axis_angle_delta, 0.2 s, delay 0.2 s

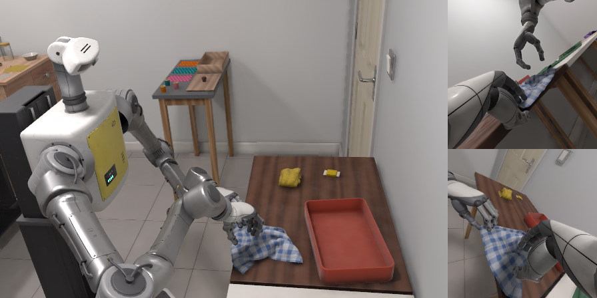R 517 -82 858, 7 6 -100, 72 69 9, 44, tips 14 21 134, 25 81 135, 7 80 135, -11 81 131. L 477 66 776, 52 -41 -75, -59 46 -66, 26, tips 16 -34 133, 25 -75 135, 7 -77 135, -11 -72 132. Base. Camera 670 -1062 1681, -17 86 -47, 99 15 -8

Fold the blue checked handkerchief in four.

right position: 0.0 0.0 0.0; rotation: -0.99 0.17 -0.02 0.1; gripper: 4.4; thumb: 0.0 0.0 0.0; middle: 0.0 0.0 0.0
left position: -0.1 0.2 0.5; rotation: -0.23 -0.97 0.03 0.5; gripper: 1.9; thumb: -0.1 -0.2 -0.1; index: -0.1 0.6 -0.1; middle: 0.0 0.4 -0.1; ring: 0.0 0.2 0.0
base: 0.0 0.0 0.0
